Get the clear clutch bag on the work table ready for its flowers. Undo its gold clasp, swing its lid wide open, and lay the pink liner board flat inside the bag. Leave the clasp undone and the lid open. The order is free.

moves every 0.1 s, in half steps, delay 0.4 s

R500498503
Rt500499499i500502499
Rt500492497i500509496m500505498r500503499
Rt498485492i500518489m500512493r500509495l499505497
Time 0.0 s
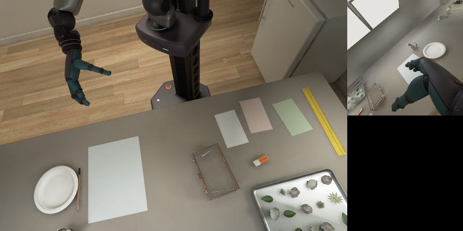C563 R425628343575549455440521423096t515488623i521606624m504606625r487607622l472604602e456547436

Rt500480488i500521486m500520487r500516490l499511492
Rt500484487i500515488m500515488r500517488l498518484
Rt499490491i500509491m500509492r500511491l499513487
Rt500496494m500506494r500507494
Rr500506495l499505494
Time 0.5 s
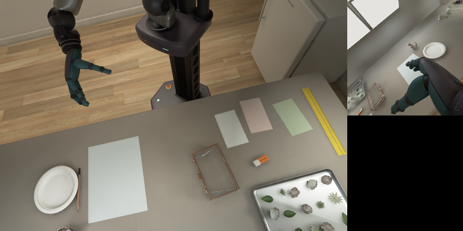C563 R425628344575549455440522423096t515481620i521613621m504611623r487610620l472605602e456547436

Rl500503497
R502500501l500502498
R503506493500500503500
R509514479502500504500
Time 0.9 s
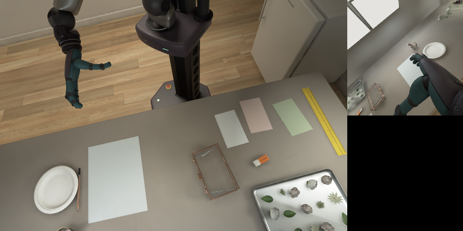C563 R425628344575549455440522423096t514464607i521629608m504627610r487627608l470622587e456547436

R515526458504498508500
R525538440506498512500e477510471
R535550421506496515500e470514461
R549560406506496518500e463520453
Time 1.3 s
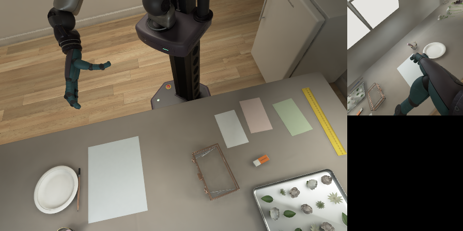C563 R425628343575549455439521423096t515464606i521630607m504630608r487631605l469625584e456547436

R565568393507496521500e462524442
R582574384507498521500e463530434
R600576381507498521500e462536426
R619576383507498521500e463544422
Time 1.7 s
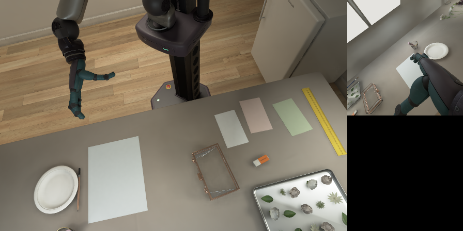C563 R428634335572554457439520423096t515464606i521630607m504630608r487631605l469625584e453549432

R637574389507500521500e465550416
R651570401508500519500e467556413
R661564414509502517500e473562409
R666556430512504514500e477568410
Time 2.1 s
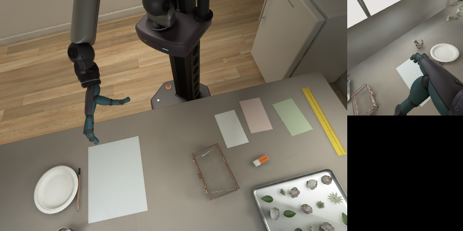C563 R440646317567563461439517422096t515464606i521630607m504630608r487631605l469625584e447553421

R665546447513506513500e481572411
R659538468515506510500e488574416
R649532486517508508500e494574421
R637526502519508505500e499572428
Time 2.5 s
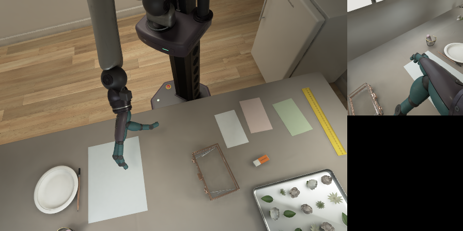C563 R462658300560572465438514423096t515464606i521630607m504630608r487631605l469625584e442561408

R624520515522506505500e502570433
R605514522522506505500e505564443
R588510527520504503500e507560449
R573508527519504502500e507552459
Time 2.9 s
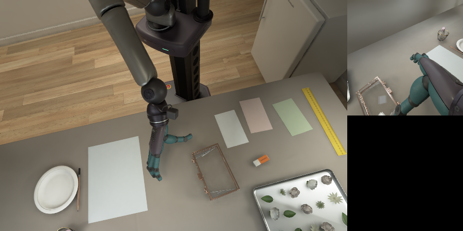C563 R488666293554578469435516426096t515464606i521630607m504630608r487631605l469625584e439573394

R556506526516502502500e506544467
R541502522512502502500e506532477
R526500516507500501500e502522484
hold
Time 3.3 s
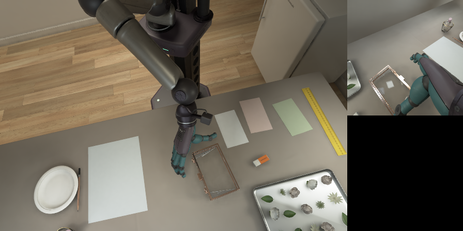C563 R506669295551583477432523430096t515464606i521630607m504630608r487631605l469625584e440583385

hold
hold
hold
hold
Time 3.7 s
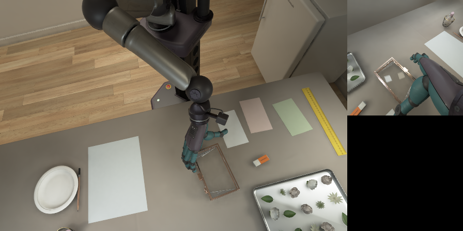C563 R514670299550585482431527433096t515464606i521630607m504630608r487631605l469625584e441589380

hold
R499496504
R498496506
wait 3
R500502503t500501501i500499501m500499501r500498502l500499502
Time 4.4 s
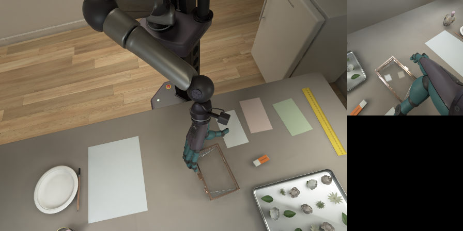C563 R514670299550585483431527433096t515464606i521630607m504630608r487631605l469625584e441589380

R500522503t500504505i500495504m500495504r500494505l501496505
R500546503r500494505
R499566502i500496504m500496504r500494505l501496504
R499574502t500503503i500497504m500496504r500496503l501497503
R499576502500500500500t500503502i500496503l501498502
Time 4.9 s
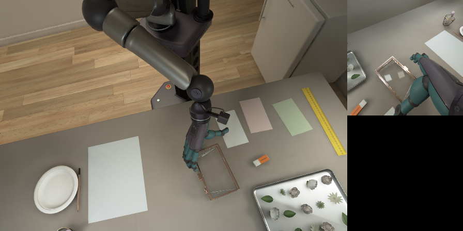C563 R514670299550585483431527433096t515464606i521630607m504630608r487631605l469625584e441589380

R498574503t500504502i500497502
R499564504t500501500i500497501m500499500
R500550503t500506503i500495502m500498500
R500536503t500500501i500501500m501500500
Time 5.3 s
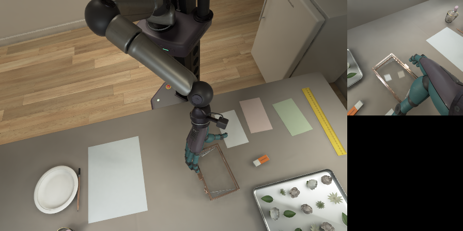C563 R514679299550585483431528433096t515468611i521624612m504625613r487623611l471619590e441593378

R500526503t500502501i500499501m500499501r500495504l500495504
R500516503
R498508503t500502501i500496502m500497502l500496504
R496504502t500497499i500499500m500501500r500503497l500504497
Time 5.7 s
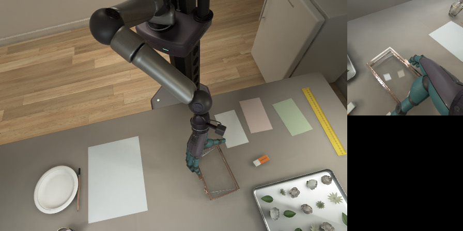C563 R514690299550585483431528433096t515472613i521620614m504622615r487622612l471619591e443598374

R493504502i499500500
R490504500r500504497
R486504499
R484506498
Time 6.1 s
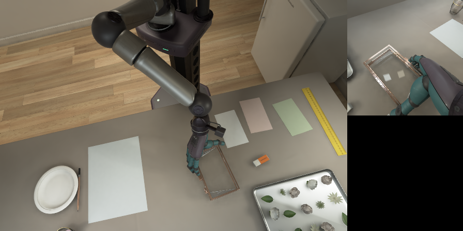C563 R514693299550585482431527433096t515475615i522621614m504620616r487618615l471614595e443600374

R484510498i498500500
R488512498
R492512501501500498500
R493510502
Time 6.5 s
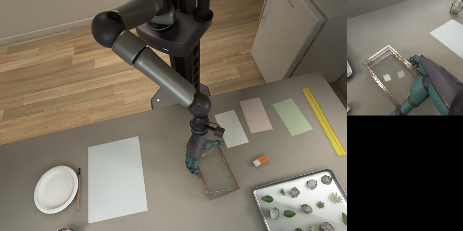C563 R513693299550585482431527433096t515472614i522621614m504622616r487622612l471618591e443600374

R495504503i499497502
R494486508
R493466512500502500500i499496503
R495460516496508502500i500496502
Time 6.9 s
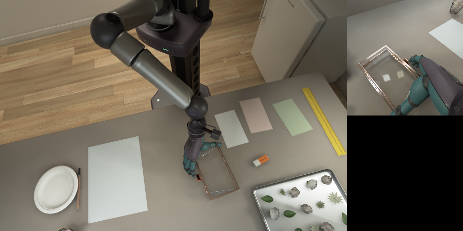C563 R511695298550585483431527433096t515472614i521623613m504622616r487622612l471618591e442601374

R498468516489516504500i501499501
R502488514484524508500i501501499
R506500512478530508500
R511506512477534510500
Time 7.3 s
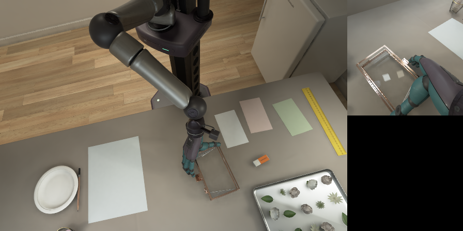C563 R510694298550585483431528434096t515472614i520621615m504622616r487622612l471618591e441600374

R511508512475534508500
R511508512474536510500e558520475
R511510512474536510500
R511512512474536510500
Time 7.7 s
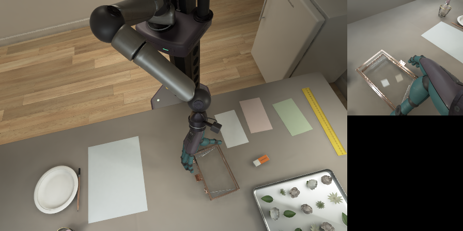C563 R510691300545585472423521440096t515472614i521621615m504622616r487622612l471618591e445596375

R510510510475534508500
R508508509482524506500
R503502505
hold
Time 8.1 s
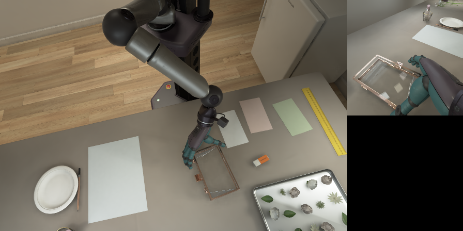C563 R511692301535582455413511452096t515472614i521621614m504622616r487622612l471618591e454598371

hold
R500498503
hold
R500500503t500507505i500488508m500488508r500488508l501489509
